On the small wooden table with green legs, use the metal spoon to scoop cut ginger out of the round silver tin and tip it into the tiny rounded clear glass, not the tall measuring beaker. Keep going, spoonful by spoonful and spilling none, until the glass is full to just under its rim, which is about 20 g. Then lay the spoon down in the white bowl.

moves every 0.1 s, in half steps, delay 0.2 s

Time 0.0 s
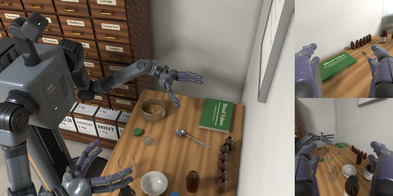C543 R455699390574507566567495426152t522413676i522587676m478587676r478413676e350767398 L535735516569507428429524434151t522588676i522412676m478412676r478588676e390773572

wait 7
L500500500
hold
hold
R500496500 L500496500
R500490500e500490500 L500488500e500490500
R500480500e500478502 L500478500e498478500
R500468502e498468502 L500470500e498466500
R500460502e500460500 L498462500e498462500
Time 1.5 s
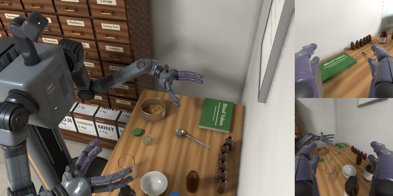C543 R455698390574507566567495426152t522413676i522587676m478587676r478413676e350766398 L536734516569507428429524434151t522588676i522412676m478412676r478588676e390772572

R500452500e502456496 L498452500e502458500
R500448500e503456494 L500448500e504458502
R500454500e502458496 L500454500e504458502
R500460500e500460500 L500460500e500460500
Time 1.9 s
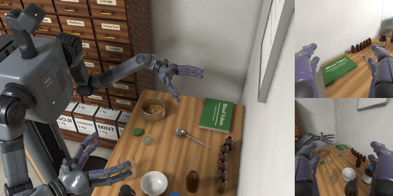C543 R456688390574507566567495426152t522413676i522587676m478587676r478413676e350758398 L535724516569507428429524434151t522588676i522412676m478412676r478588676e390764572

R498460500e500460502 L500460502e500460500
R498458500e500460500 L500458502e500460500
R500460500e500460500 L500462500e500460500
R500460500e500460500 L500460500e500460500
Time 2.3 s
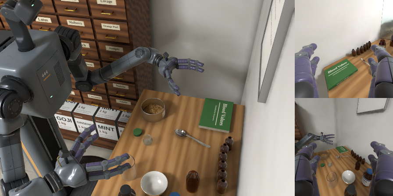C543 R455678390574507567567495426152t522413676i522587676m478587676r478413676e350749397 L535715516569507428429524434151t522588676i522412676m478412676r478588676e391755572

R500460500e500460502 L500462500e500460500
R500458500e500460500 L500460500e500460500
R500462500e500460502 L500462500e498460500
R500460500e500460502 L500460500e500460500
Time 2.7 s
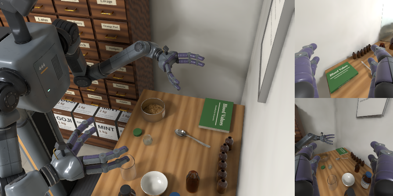C543 R455670390574507566567495426152t522413676i522587676m478587676r478413676e350740397 L535707516569507428429524434151t522588676i522412676m478412676r478588676e391746572

R500460500e500460500 L500460500e500460500
R500460500e500460500 L500458500e500460500
R500462500e498460502 L500460500e498460500
R500460500e498460500 L500460500e498460498
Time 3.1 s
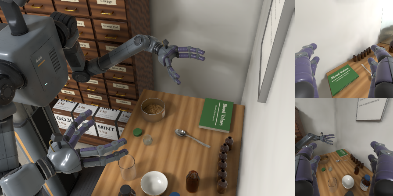C543 R455660390574507566567495426152t522413676i522587676m478587676r478413676e350731397 L536697516569507428429524434151t522588676i522412676m478412676r478588676e391737572

R500458500e500460500 L498458500e500460500
R500458500e500460500 L500458500e500460500
R500460500e500460500 L500460500e500460500
R500464502e498462504 L500464500e498460500
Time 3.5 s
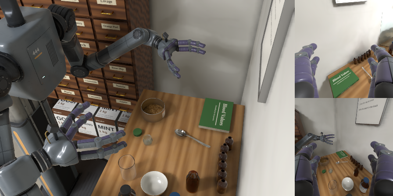C543 R456651390574507566567495426152t522413676i522587676m478587676r478413676e350722397 L535688516569507428429524434151t522588676i522412676m478412676r478588676e391728572

R498472502e497464508 L500472500e494460499
R498482500e497474508 L500484500e494472499
hold
L500498500
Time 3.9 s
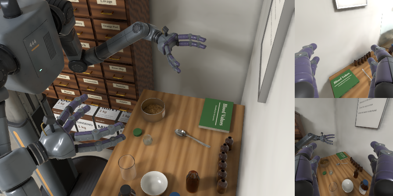C543 R455644390574507567567495426152t522413676i522587676m478587676r478413676e350714398 L536681516569507428429524434151t522588676i522412676m478412676r478588676e390719572

hold
hold
hold
L494488501t500496500i500504500m500504500r500496500
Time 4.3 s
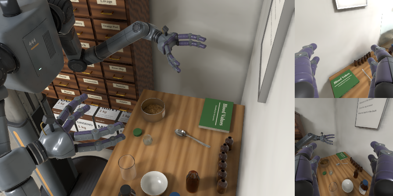C543 R455644390574507566567495426152t522413676i522587676m478587676r478413676e350712399 L536681516569507428429524434151t522588676i522412676m478412676r478588676e390718572

L490482499500500502500t500488500i500512500m500512500r500488500
R500498500 L504500496501496512500t500488500i500512500m500512500r500488500
L519526492501492526500t500490500i500511500m500511500r500489500
L527546485502492534500t500494500i500511500m500511500r500489500
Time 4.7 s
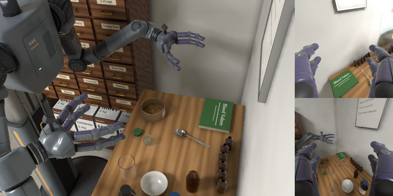C543 R455644390574507566567495426152t522413676i522587676m478587676r478413676e350712399 L534679516570508429429523433140t522580676i522420676m478420676r478580676e390718572

L528558479502492536500t500495500i500511500m500511500r500489500
L525566471504494538500t500495500i500511500m500511500r500489500
L520570462504494538500t500494500i500511500m500511500r500489500
L515572452506494538500t500492500i500511500m500511500r500489500
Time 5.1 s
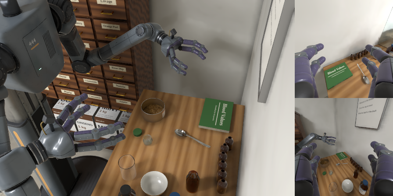C543 R456644390574507566567495426152t522413676i522587676m478587676r478413676e350712398 L540690512569527433429506430118t522571676i522434676m478434676r478566676e396718569

L511576447508496539500t500492500i500511500m500511500r500489500
L508580441508498539500t500491500i500512500m500512500r500488500
L505582435510498537500t500491500i500512496m500512496r500488496
L503582431512500537500t500491500i500512491m500512491r500488491
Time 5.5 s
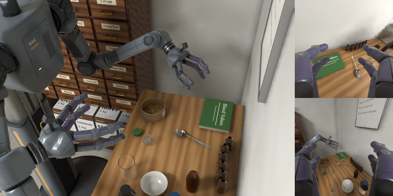C543 R455644390574507566567495426152t522413676i522587676m478587676r478413676e350712398 L543705503562546436432490427099t522563676i522445676m478445676r478555676e405719564

L501580430514500537500t500491500i500512484m500512484r500488484
L499578430516500535500t500491499i500512483m500512483r500488483
L497576430520502534500t500489491i500511488m500511488r500490488
L497572432521502532500t500488486i500510495m500510495r500490495
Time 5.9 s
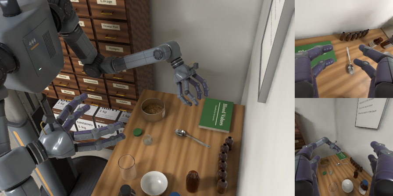C543 R455644390574507566567495426152t522413676i522587676m478587676r478413676e350712398 L543727486543569442438476425068t522550676i522463664m478463664r478537664e416717556

L499568436523502530500t500487482
L500564442525502530500t500489488i500505500m500505500r500495500
L501558448529500527500t500491493i500505500m500505500r500495500
L503552455531500523500t500493498
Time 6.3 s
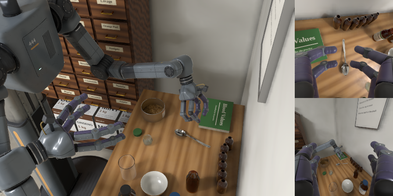C543 R455644390574507566567495426152t522413676i522587676m478587676r478413676e350712398 L542744472524586454443474422041t522534660i522474656m478474656r478526656e428713545

L506544461532502519500t500493499
L511538471534502517500t500497499i500501499m500501499r500499499
L516532476533500513500t500496498i500506497m500506497r500494497
L517522486531500509500t500501500i500501500m500501500r500499500
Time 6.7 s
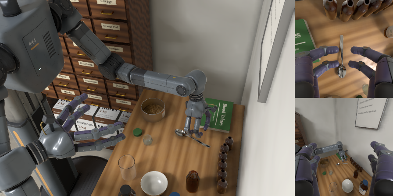C543 R455644390574507566567495426152t522413676i522587676m478587676r478413676e350712398 L543755463507597476445484418028t522525656i522478656m478478656r478522656e442703532

L516514494525500505500t500497499i500505498m500505498r500495498
L510506501516500502500t500498501i500497501m500497501r500502501
L506502501510500501500t500498501i500498501m500498501r500502501
hold
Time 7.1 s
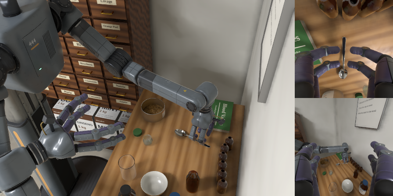C543 R456644390574507566567495426152t522413676i522587676m478587676r478413676e350712398 L546760461500600497446498416022t522523655i522481654m478481654r478519654e453689519

hold
hold
L498510500
L496520498
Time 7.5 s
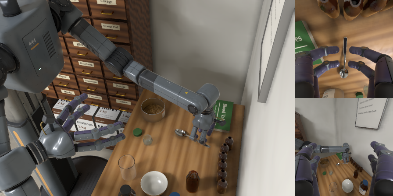C543 R455644390574507566567495426152t522413676i522587676m478587676r478413676e350712398 L547760461500600500446500416023t522522656i522479656m478479656r478521656e455686517

L496526498
L496528498500500498500
L498532498
L498532500
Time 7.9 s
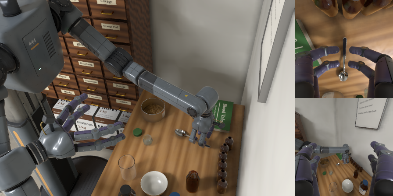C543 R455644390574507566567495426152t522413676i522587676m478587676r478413676e350712398 L546765461500600500446500416023t522522656i522479656m478479656r478521656e454686516

L500524500
L500520500
L500514500
L500510500
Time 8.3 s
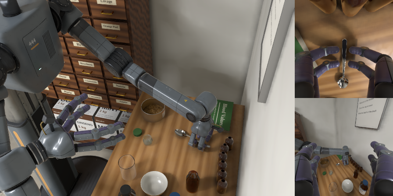C543 R455644390574507566567495426152t522413676i522587676m478587676r478413676e350712398 L546771461500600500446500416023t522522656i522479656m478479656r478521656e454685514

L500504500
hold
hold
Lt500494500i500505500m500505500r500495500
hold
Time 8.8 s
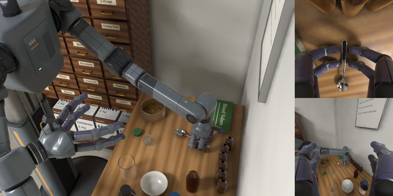C543 R455644390574507566567495426152t522413676i522587676m478587676r478413676e350712398 L546773461501600500446500416023t522522656i522479656m478479656r478521656e454685514

hold
Lt500497500i500505500m500505500r500495500
Lt500498500i500505500m500505500r500495500
Lt500497500i500505500
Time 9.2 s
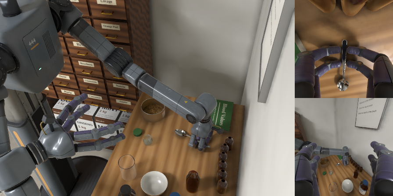C543 R455644390574507566567495426152t522413676i522587676m478587676r478413676e350712398 L546773461501600500446500416013t522516656i522483656m478483656r478517656e454685514

Lt500497500i500505500m500505500r500495500
Lt500496500i500505500m500499500r500501500
Lt500501499i500501499m500501499r500499499
Lt500499498i500504497m500504498r500496498
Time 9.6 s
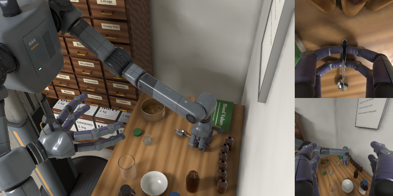C543 R455644390574507566567495426152t522413676i522587676m478587676r478413676e350712398 L546773461501600500446500416006t522513656i522488656m478487656r478513656e454685514

Li500505496m500505497r500495497
Lt500498499i500504498r500495498
Lm500504498
Lm500503499
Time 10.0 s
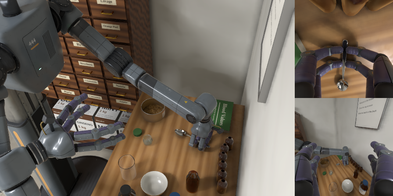C543 R455644390574507566567495426152t522413676i522587676m478587676r478413676e350712398 L546773461501600500446500416006t522514655i522489656m478488655r478513655e454685514

L500498500
L500492500
L500486500
L500482500
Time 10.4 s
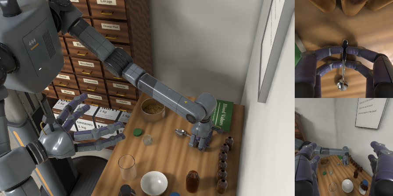C543 R455644390574507566567495426152t522413676i522587676m478587676r478413676e350712398 L546772461501600500446500416006t522514655i522489656m478488656r478512655e454685514

L500480500
L500476500
L500474502
L500476502
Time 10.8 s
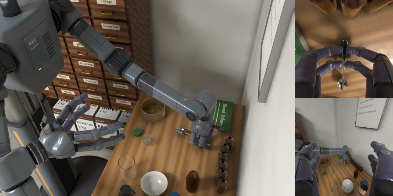C543 R455644390574507567567495426152t522413676i522587676m478587676r478413676e350712398 L546769461501600500446500416006t522514655i522489656m478488656r478512655e453686515

L500482500
hold
hold
hold
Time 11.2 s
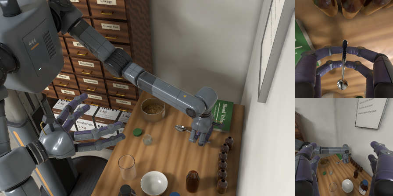C543 R455644390574507567567495426152t522413676i522587676m478587676r478413676e350712398 L546764461501600500446500416006t522514655i522489656m478488656r478512655e453687516

L499490514t500497499i500505497m500505497
L495480533500498502500
L490470557500492502500
L486462574500488500500
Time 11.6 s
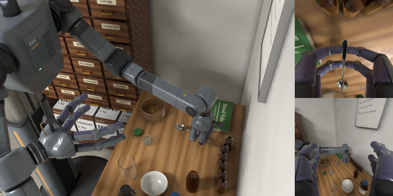C543 R456644390574507567567495426152t522413676i522587676m478587676r478413676e350712398 L546763463501600500446501416006t522514655i522489656m478488656r478512655e453688517

L482456574497486492500e458558557
L479452569492486485500e435564537
L475454567490484481500e422564528
L470458561490480477500
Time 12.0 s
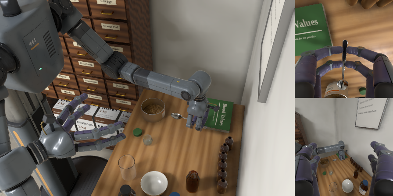C543 R456644390574507567567495426152t522413676i522587676m478587676r478413676e350712398 L542754478505600498454501411006t522513656i522489656m478488655r478512656e447699529

L468460556491480473500
L467462550491482471500
L465464546491482469500
L462464538491482469500
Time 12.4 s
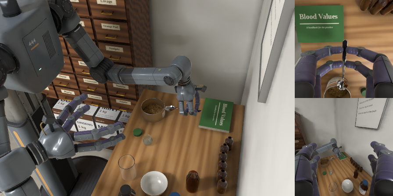C543 R455644390574507567567495426152t522413676i522587676m478587676r478413676e350712398 L537744491525596491467500406005t522513656i522489656m478488655r478512656e429712537

L457466533493484469500
L455470531495484466500
L453476529495484466500
L451480529495484468500e396504543
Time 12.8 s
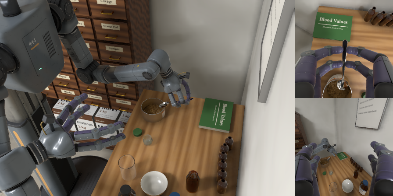C543 R455644390574507567567495426152t522413676i522587676m478587676r478413676e350712398 L529736499549587490480500402005t522513656i522489656m478488655r478512656e409719546

L456484525497486470500e408498540
L466490518498488476500e425494530
L477494508498492484500e450494517
L488498503499496490500e471496509
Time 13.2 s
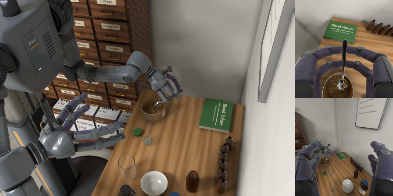C543 R455644390574507567567495426152t522413676i522587676m478587676r478413676e350712398 L519731506568573494491500400006t522513656i522489656m478488655r478512656e387721555

L494500501
L498500500
hold
hold
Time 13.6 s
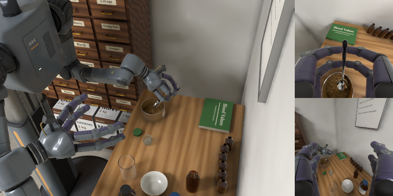C543 R455644390574507567567495426152t522413676i522587676m478587676r478413676e350712398 L517730506573568495493500400006t522513656i522489656m478488655r478512656e380720557

hold
L498504500500500496500
L496508500497502492500
L492516501495502488500
L490520501494502484500
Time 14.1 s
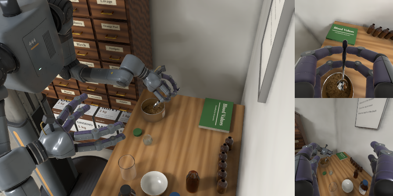C543 R456644390574507566567495426152t522413676i522587676m478587676r478413676e350712398 L517731506574567495493499400006t522513656i522489656m478488655r478512656e379720558

L488526501496502482500t500497498m500504499
L488530499496502484500
L492530499497502490500
L494526501499502494500
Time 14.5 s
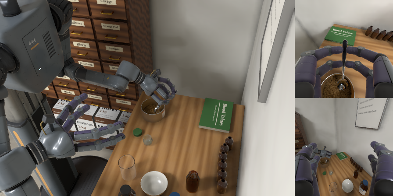C543 R455644390574507567567495426152t522413676i522587676m478587676r478413676e350712398 L515735507580559492492497400005t522513656i522489656m478488655r478512656e370718561

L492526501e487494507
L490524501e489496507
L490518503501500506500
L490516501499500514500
